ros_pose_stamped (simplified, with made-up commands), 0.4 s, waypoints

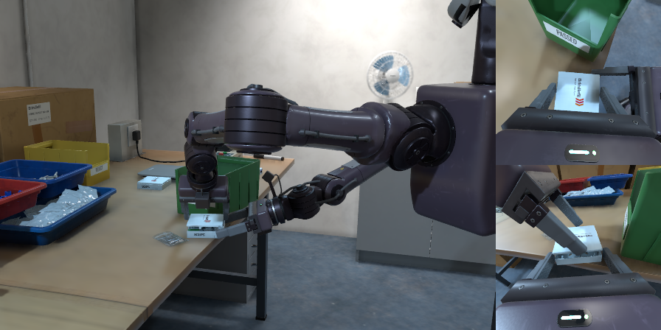R 474 381 15, 48 82 -31, 86 -50 0, 94. L 496 416 45, 49 -28 -83, -50 -86 0, 85. Camera -578 909 428, 85 -48 -21, -49 -87 1
right_pose: {position: {x: 0.4741, y: 0.3808, z: 0.0153}, orientation: {x: -0.702, y: -0.403, z: -0.509, w: 0.293}}
right_gripper: {position: 0.0936}
left_pose: {position: {x: 0.4958, y: 0.4158, z: 0.0453}, orientation: {x: 0.922, y: -0.248, z: 0.285, w: 0.077}}
left_gripper: {position: 0.0853}

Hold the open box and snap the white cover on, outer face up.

right_pose: {position: {x: 0.4739, y: 0.3808, z: 0.0155}, orientation: {x: -0.702, y: -0.403, z: -0.509, w: 0.292}}
left_pose: {position: {x: 0.4967, y: 0.4147, z: 0.0375}, orientation: {x: 0.922, y: -0.249, z: 0.286, w: 0.077}}
left_gripper: {position: 0.0795}
